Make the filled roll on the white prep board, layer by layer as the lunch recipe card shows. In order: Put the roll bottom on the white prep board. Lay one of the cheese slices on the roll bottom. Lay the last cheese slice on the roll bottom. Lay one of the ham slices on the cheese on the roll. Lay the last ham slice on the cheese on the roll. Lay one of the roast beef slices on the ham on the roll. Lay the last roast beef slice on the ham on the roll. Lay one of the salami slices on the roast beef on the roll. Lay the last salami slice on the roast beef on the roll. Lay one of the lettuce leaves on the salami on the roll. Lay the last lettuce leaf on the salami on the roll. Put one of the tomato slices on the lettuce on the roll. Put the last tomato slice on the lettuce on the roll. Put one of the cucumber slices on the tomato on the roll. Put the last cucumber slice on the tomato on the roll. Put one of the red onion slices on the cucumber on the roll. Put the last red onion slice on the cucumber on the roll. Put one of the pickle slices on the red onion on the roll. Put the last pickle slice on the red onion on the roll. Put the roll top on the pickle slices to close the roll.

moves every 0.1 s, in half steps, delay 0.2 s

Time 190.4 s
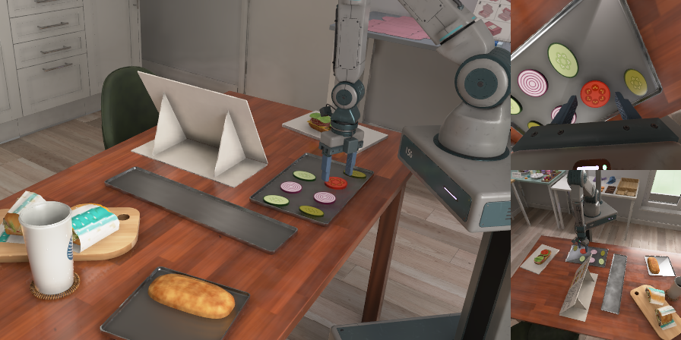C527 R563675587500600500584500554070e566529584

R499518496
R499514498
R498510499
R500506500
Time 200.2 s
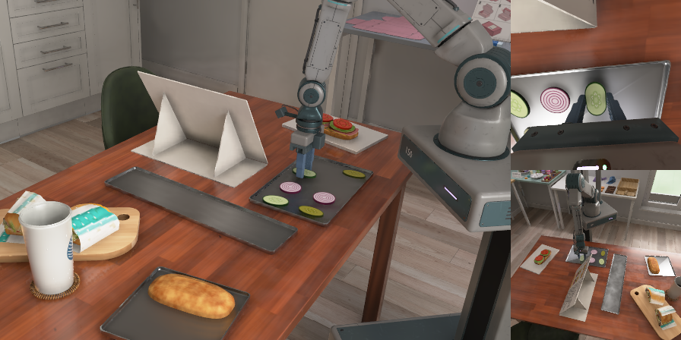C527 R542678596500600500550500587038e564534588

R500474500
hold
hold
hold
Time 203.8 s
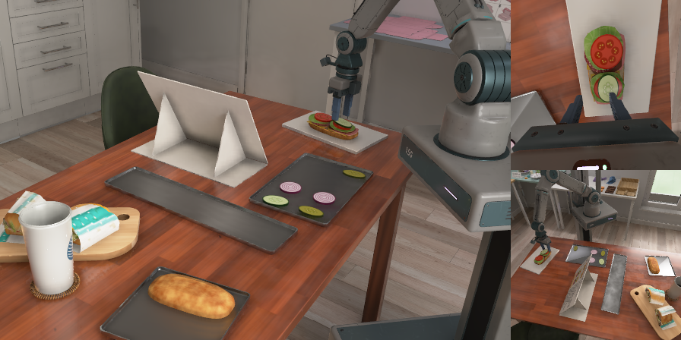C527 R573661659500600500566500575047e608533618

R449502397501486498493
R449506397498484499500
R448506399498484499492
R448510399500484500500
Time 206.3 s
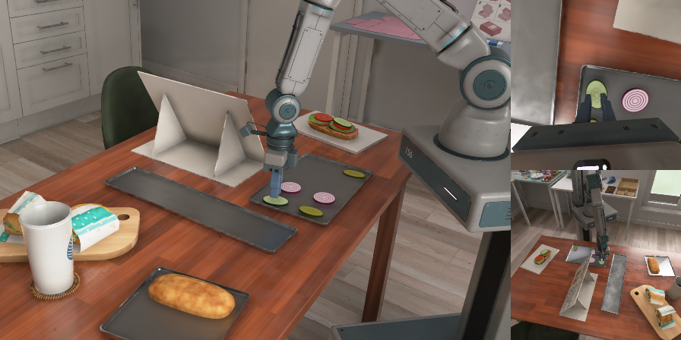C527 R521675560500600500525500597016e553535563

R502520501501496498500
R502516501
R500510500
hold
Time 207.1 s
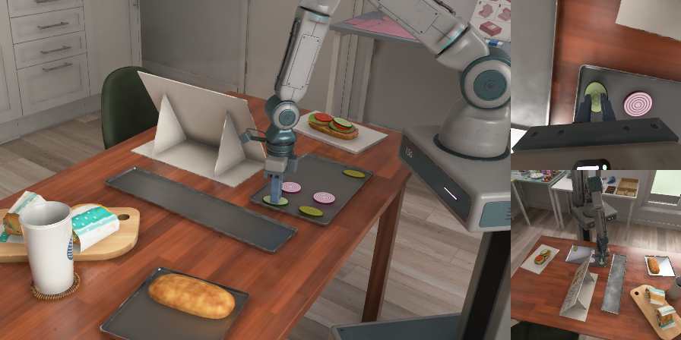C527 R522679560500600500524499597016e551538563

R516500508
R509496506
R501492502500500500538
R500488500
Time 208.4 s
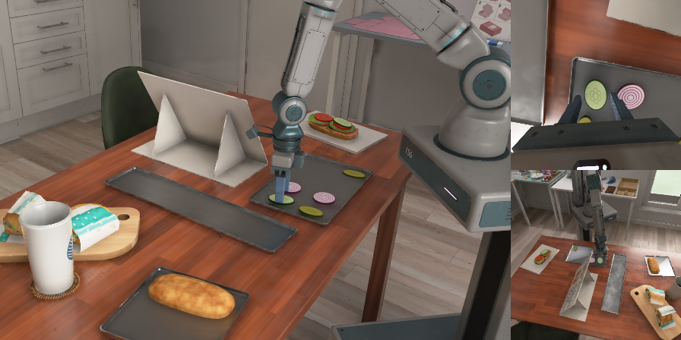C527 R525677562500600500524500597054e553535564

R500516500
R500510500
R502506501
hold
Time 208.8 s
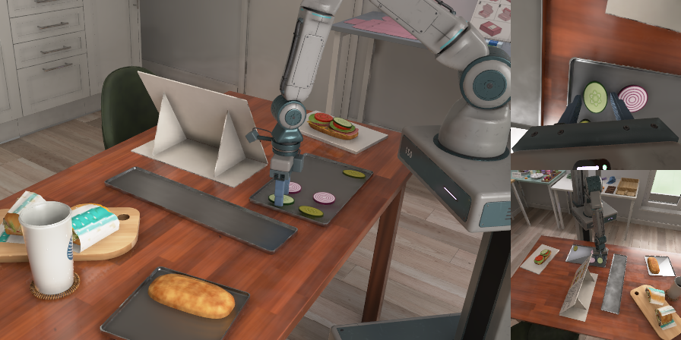C527 R525680562500600500525500597054e551537564

R500502500
hold
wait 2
R500500500500500500484
hold
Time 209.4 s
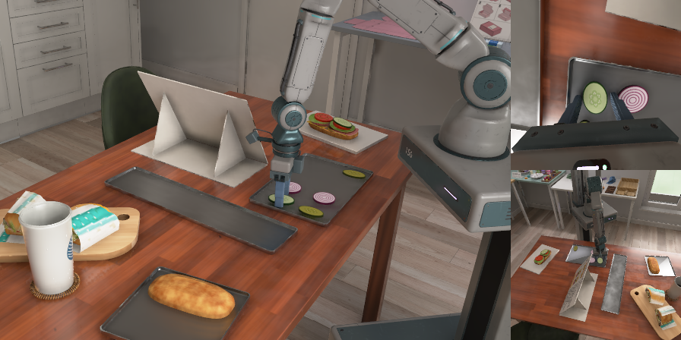C527 R525680562500600501526499597054e551538564

hold
R500500500500500500497
hold
hold
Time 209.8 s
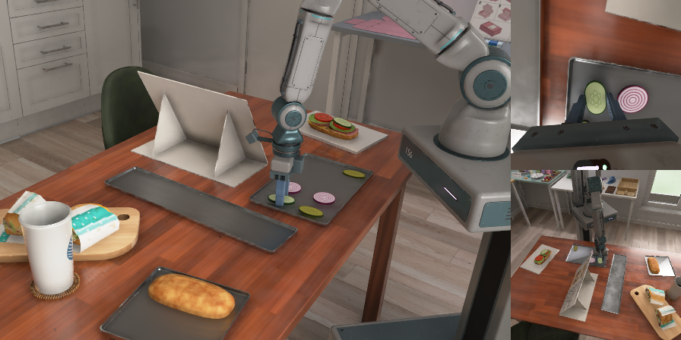C527 R525680562500600501526499597038e551538564

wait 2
R500492500
R500484500
R500472500
R500462500
R500458500
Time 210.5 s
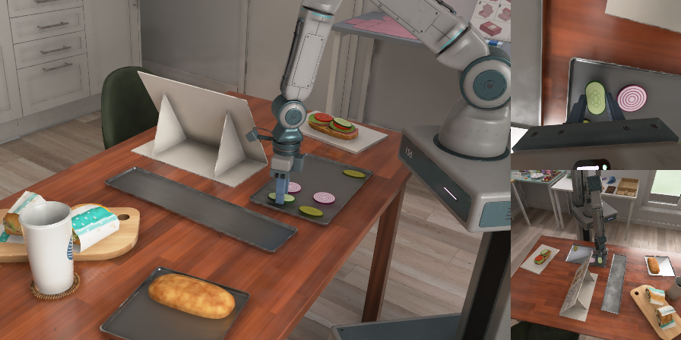C527 R525679562500600501526499597036e552537564

R498460499
R500476500
hold
R500500500
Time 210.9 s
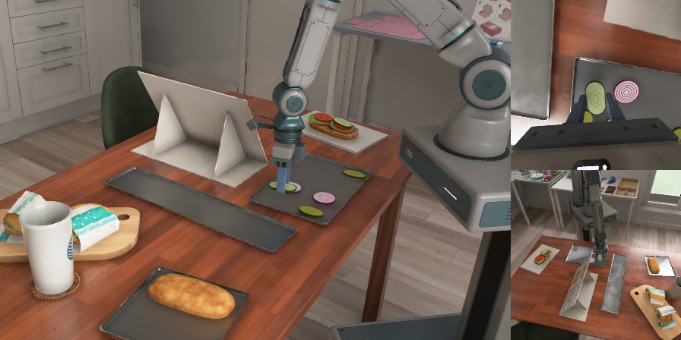C527 R525671562500600501526499597036e557530564

hold
hold
R505490514
R510480532
R521478561499502502500
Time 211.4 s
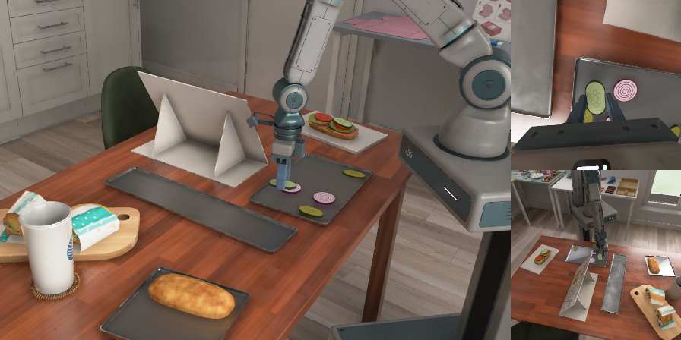C527 R525670562500600501526499597036e557529565

R528482588499504502500e541486571
R532484604500510500500
R535484609500514500500
R536484607500514500500
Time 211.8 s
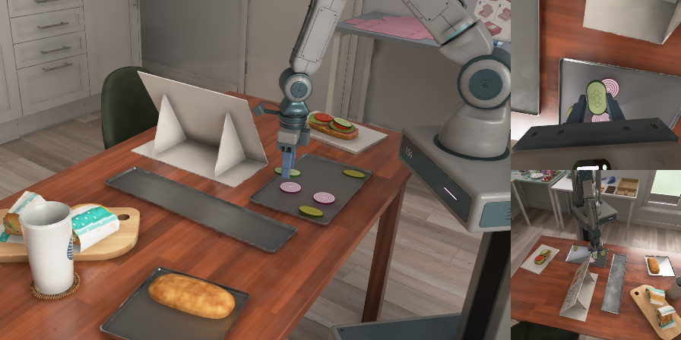C527 R529666574500600501527499596036e564526574

R536484607500514500500
R533486608500516500500
R533488608500516500500
R535490609500514500500
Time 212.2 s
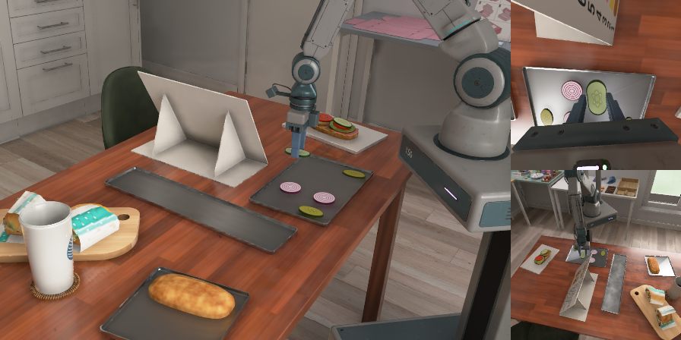C527 R536663594500600500535500594036e574525589

R535490609500514500500
R535490609500516500500
R535492609500516500500
R535494609500514500500
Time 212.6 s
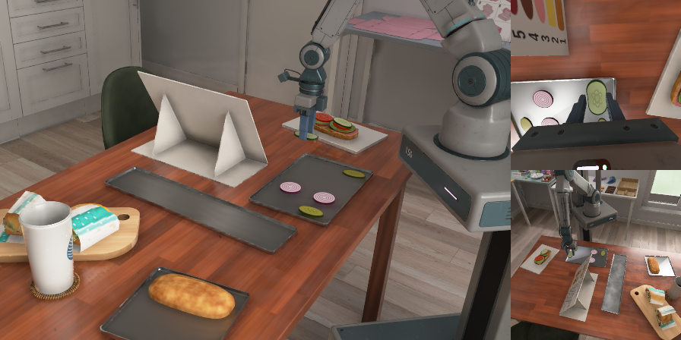C527 R544660617500600500546500589036e585526601

R535498609502514501500
R535500609502516501500
R535502609500516500500e537536547
R535504609500514500500e535542547
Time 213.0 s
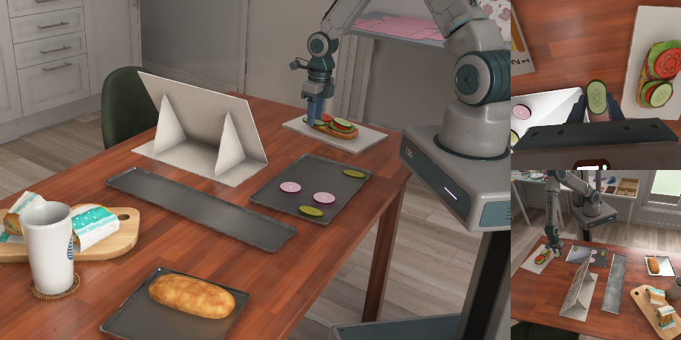C527 R553658643500600500556500583036e594530611

R536508607500514500500e530544543
R531516599502510501500e522550543
R528524588502506501500
R518534557
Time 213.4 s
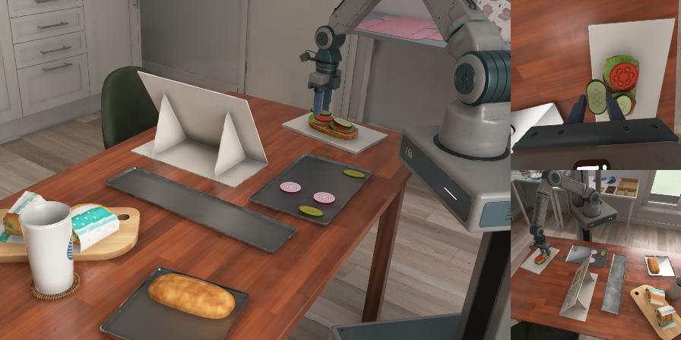C527 R560659666500600499565500576036e601538620

R508538525
R501528504
R500514500500500500517
hold
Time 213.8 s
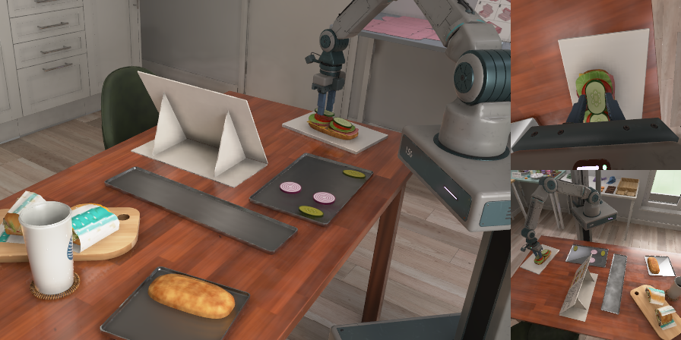C527 R565665679500600500567500574036e603548627

hold
hold
hold
R500500500
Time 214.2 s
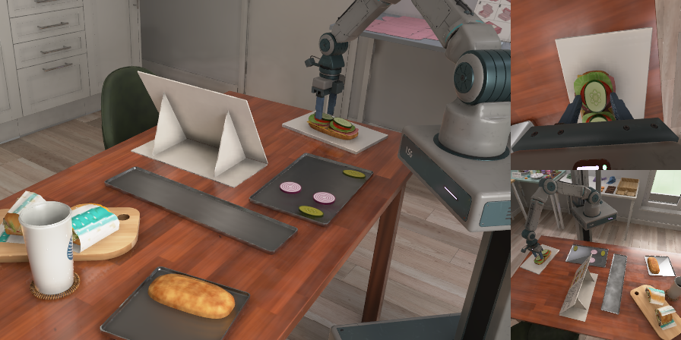C527 R565668679500600500567500574053e603550627

hold
hold
R499480498
R495464488
R487460457
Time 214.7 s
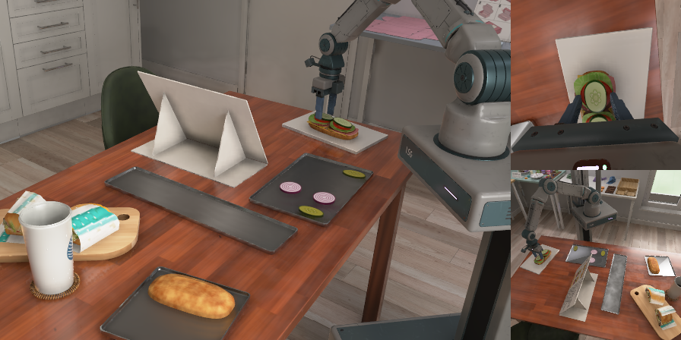C527 R565668679500600500567500574053e603550627

R476472421500500500503
R469482401
R466488394500500500503
R468494394
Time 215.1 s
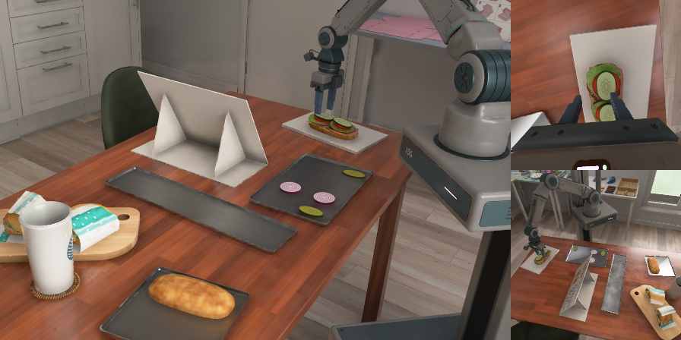C527 R562661671500600500567500574056e602541622

R468500394499500498503e468468458
R466506394
R466510394500500500504
R466512394
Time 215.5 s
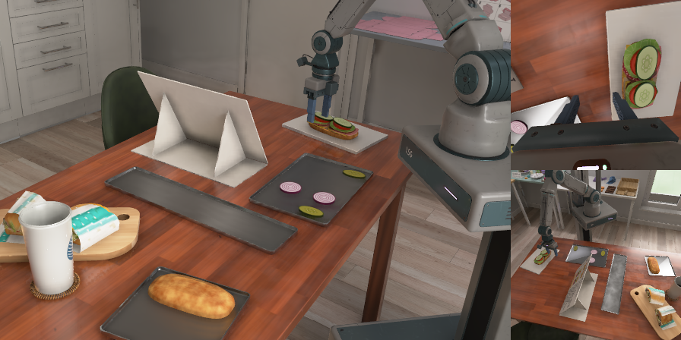C527 R555659648500600500567500574062e595532612

R468514394
R466516394
R468520394
R468520394
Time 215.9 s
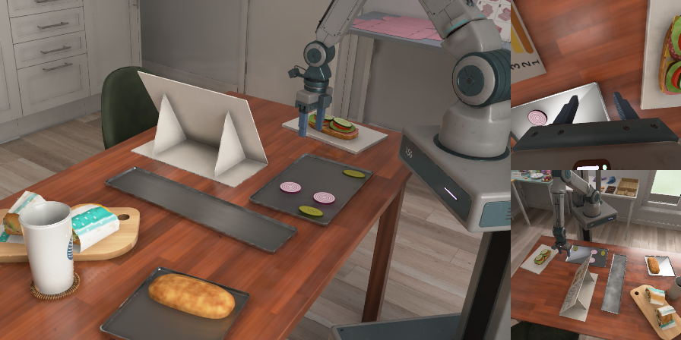C527 R548662629500600501567500574066e585528602

R468522396
R466522396
R468524396
R470524401
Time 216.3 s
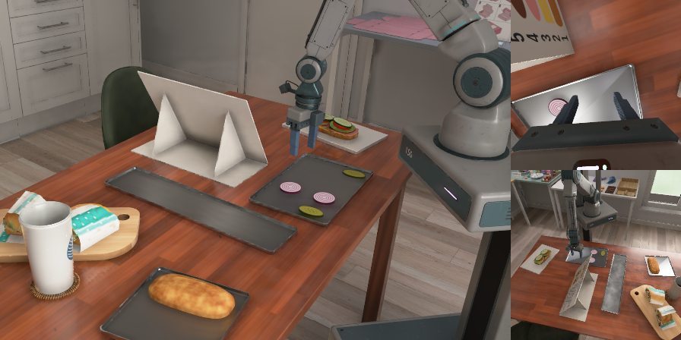C527 R540666603500600501567500574066e572527590

R472524410
R479524439
R490524466
R497518489498500499500
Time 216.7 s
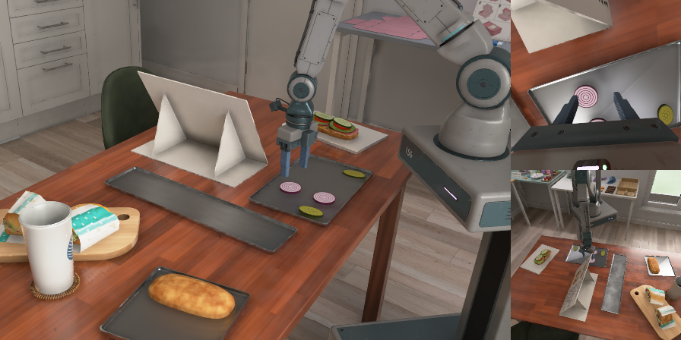C527 R533672583499600501567500574066e561530576

R499508496
hold
hold
hold
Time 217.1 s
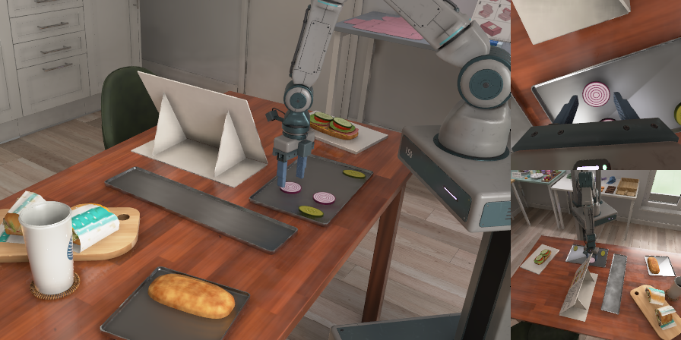C527 R532675578500600500567500574066e557533573

R500514500
R502524499502500499500
R502522499
R500512500500500500500
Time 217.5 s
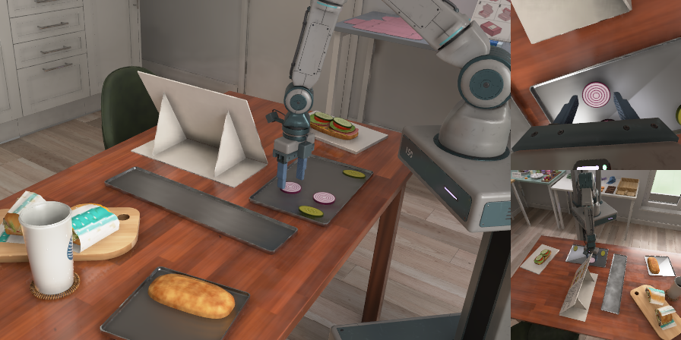C527 R532677578500600500567500574066e557534573

R500506500
hold
hold
R500500500500500500485
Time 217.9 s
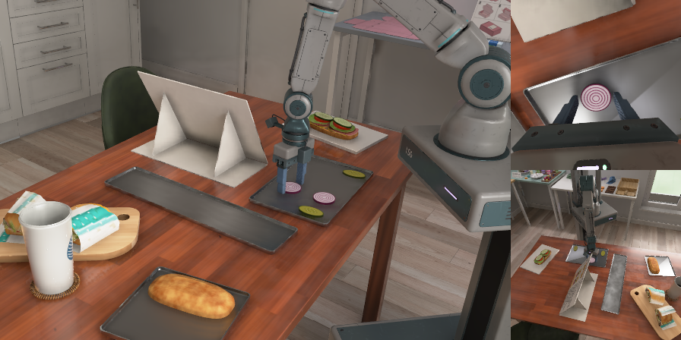C527 R532680578500600500567500574066e554537573

hold
hold
hold
hold
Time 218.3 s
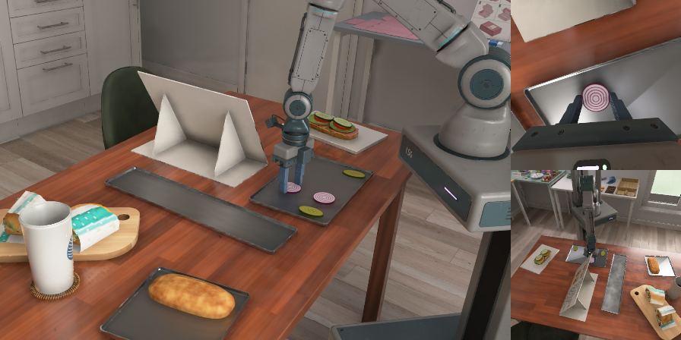C527 R532680578500600500567500574051e554537573

R500504500
R500508500500500500492
hold
hold
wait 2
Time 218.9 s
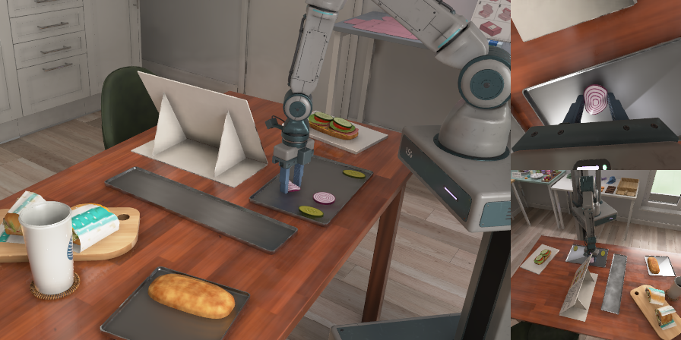C527 R532680578500600500567500574043e554537573

R500494500
R500486500
R500472500
R500462500
R500458500
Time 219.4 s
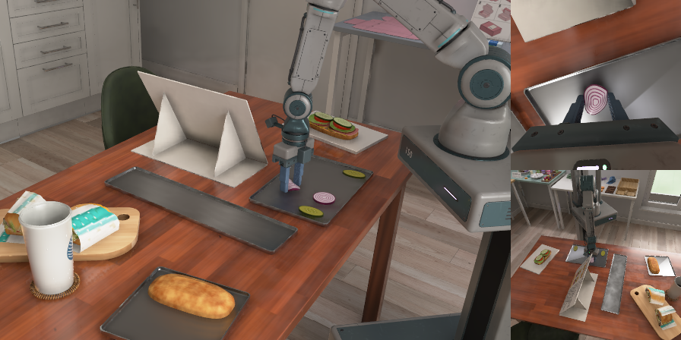C527 R532679578500600500567500574043e555536573

R500460500
R500474500
Re509494506
hold
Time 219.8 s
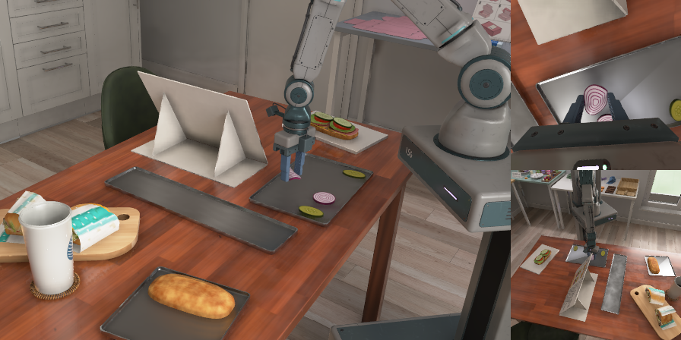C527 R532672578500600500567500574043e560529572

hold
R500500500
hold
R503496505
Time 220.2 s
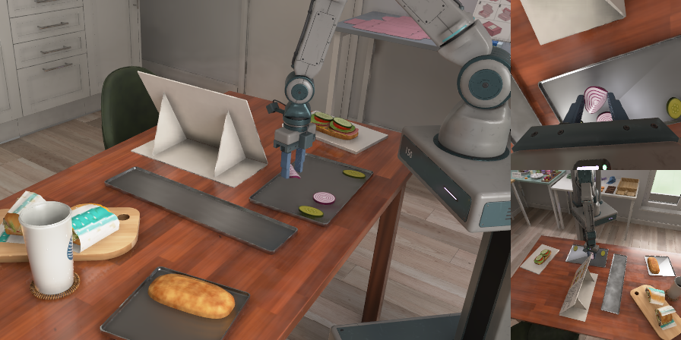C527 R532670578500600500567500574043e561529573

R507486514
R515480531
R529480555
R538480576500502500500
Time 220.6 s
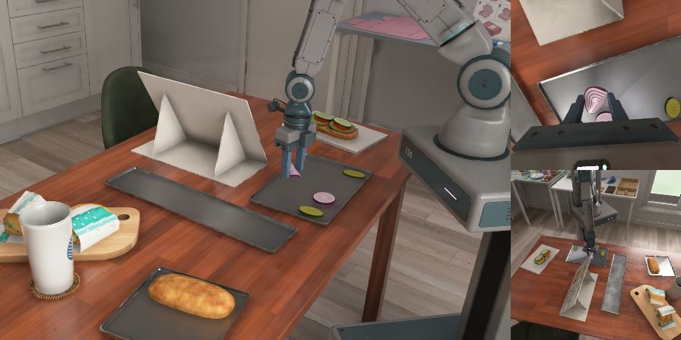C527 R533669579500600500567500574043e562528574

R543480588500504500500
R546482593500506500500
R546482593500506500500
R546484593500506500500
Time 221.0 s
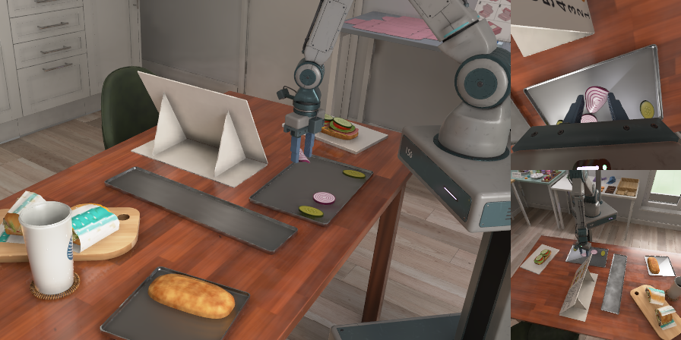C527 R539665591500600500568500573043e571524583

R546484593500506500500
R546486593500506500500
R546488593500506500500
R548490593502508501500
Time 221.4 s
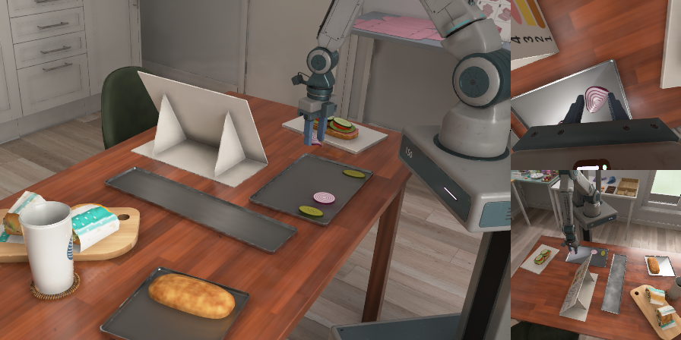C527 R550661613500600500571500570043e583523595

R547492595502508501500
R546496593500506500500e552516547
R546500593500506500500
R547502595500506500500
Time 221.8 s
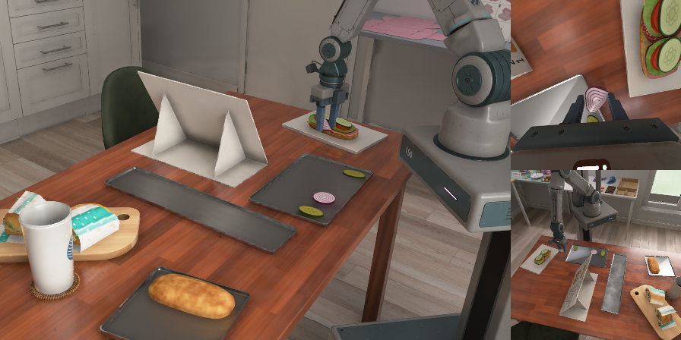C527 R560658633500600500575500566043e593524604

R548506593500506500500
R544510590
R542516584502504501500
R534524567
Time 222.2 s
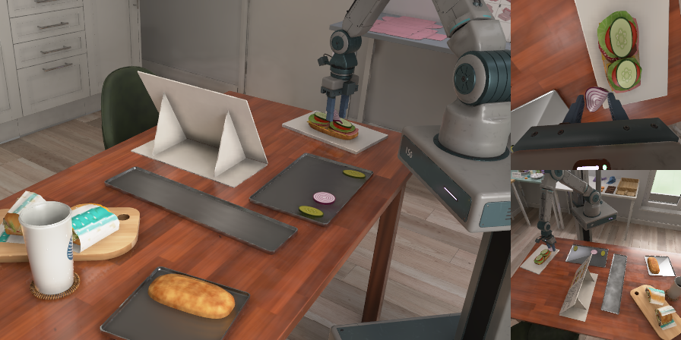C527 R569659651500600500577500563043e603529614

R521532539
R507530514500500500500
R499520502
R500510500500500500523
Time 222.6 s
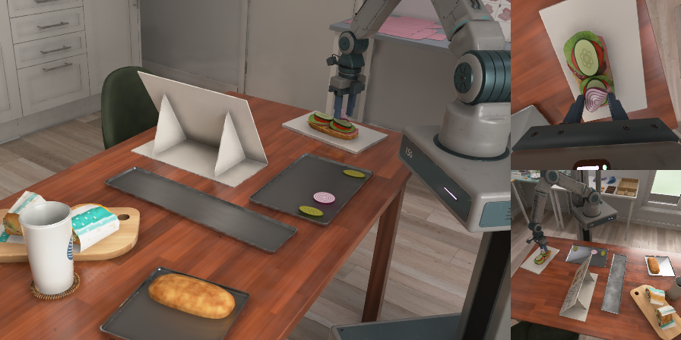C527 R578664667500600500579500562043e608537621

hold
hold
hold
hold
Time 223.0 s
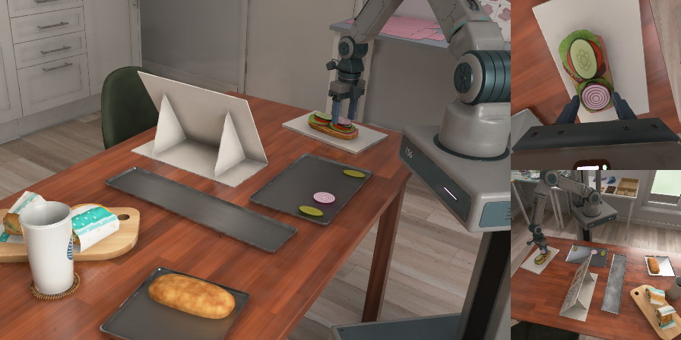C527 R578667668500600500579500562066e608539623

hold
R499480498
R497462489
R489460458
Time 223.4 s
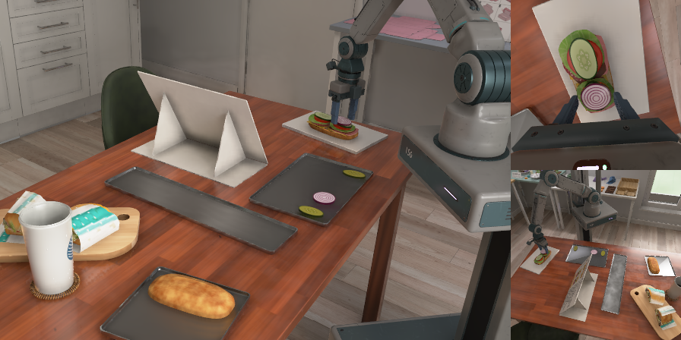C527 R578667667500600500579500562066e608539623

R481472423
R477482401
R476488394e475458454
R474494394e471464455
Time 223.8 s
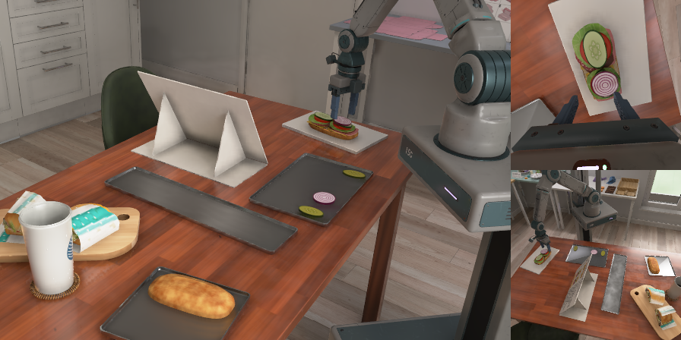C527 R576660661500600500579500561066e606531616

R474500394e464470455
R475506392e459476454
R475510392e452484454
R474514394e446488453
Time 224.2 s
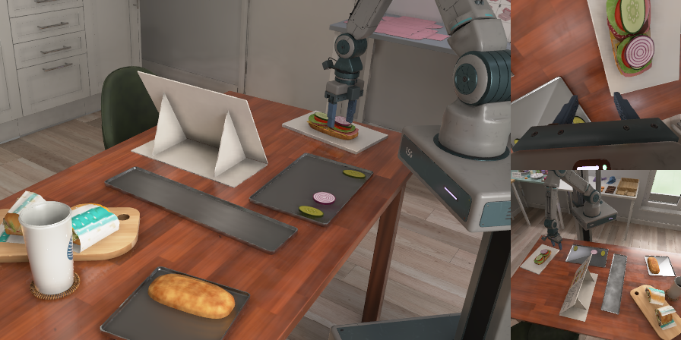C527 R570658636500600500579500562066e600523606

R476518394e443494452
R476520394e439498449
R476520394e434502443
R474522394e431506440
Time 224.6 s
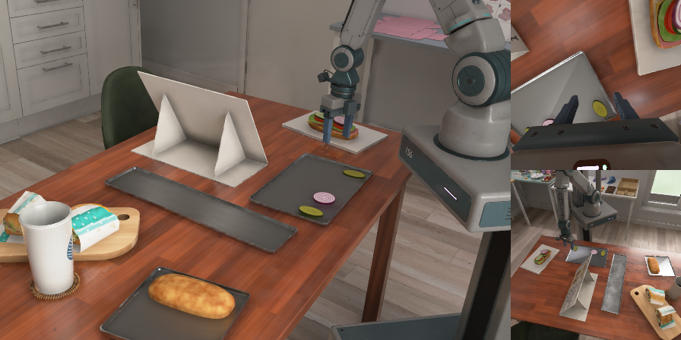C527 R564661614500600500579500562066e588520596

R476524394501500498500e432512436
R476526396e434516431
R476526396
R477526401
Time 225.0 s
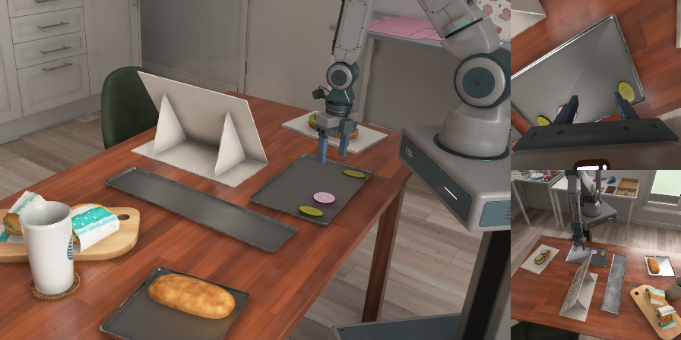C527 R559666591500600500579500561066e574521583

R481526410
R487526439
R494526469
R497518489
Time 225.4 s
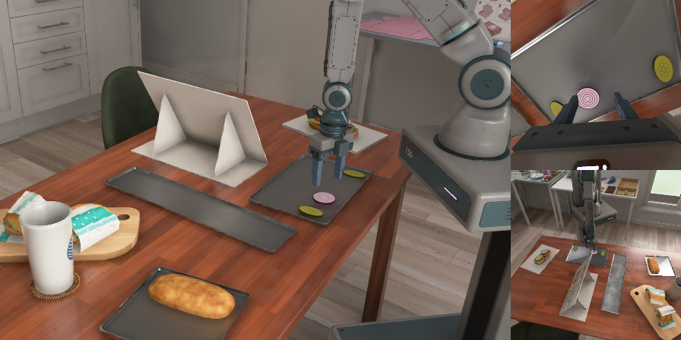C527 R554672570500600500579500562066e561526567

R497508495
R499502498
hold
hold
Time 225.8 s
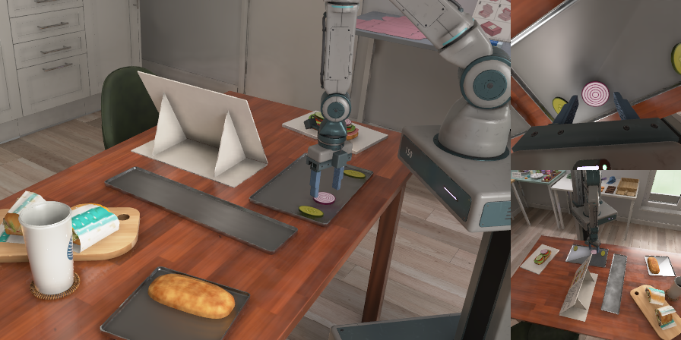C527 R553676566500600500579500562066e557529563

hold
R500512500
R500522500
R500522500
R500512500
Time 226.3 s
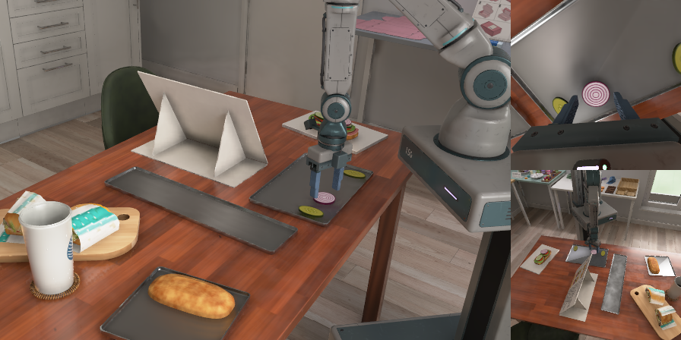C527 R553677566500600500579500562066e556530564

R501506498
hold
R500502500
R500500500500500500485
